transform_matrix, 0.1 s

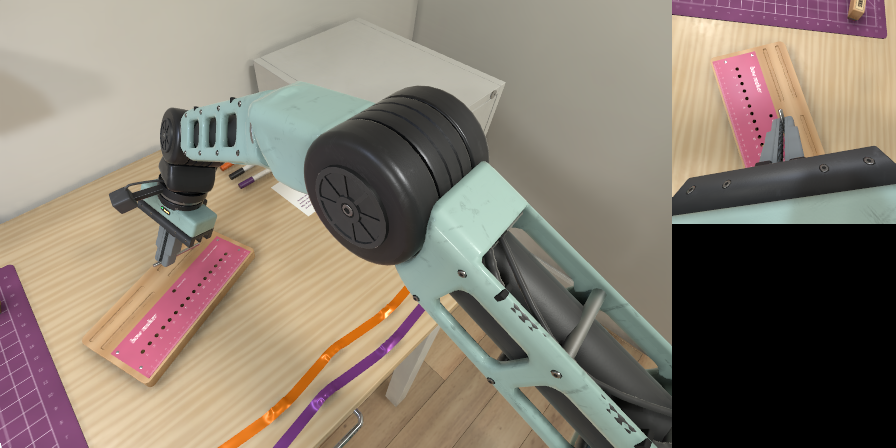R 903 40 842, 8 49 -87, 95 22 22, 5. Camera 452 60 1352, 47 -42 -78, -67 -74 -1
matrix: -0.297 0.951 0.084 0.903 0.843 0.220 0.491 0.040 0.449 0.216 -0.867 0.842; gripper: 0.005

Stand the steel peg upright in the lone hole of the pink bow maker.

matrix: -0.283 0.951 0.123 0.889 0.708 0.120 0.696 0.047 0.648 0.284 -0.707 0.855; gripper: 0.000
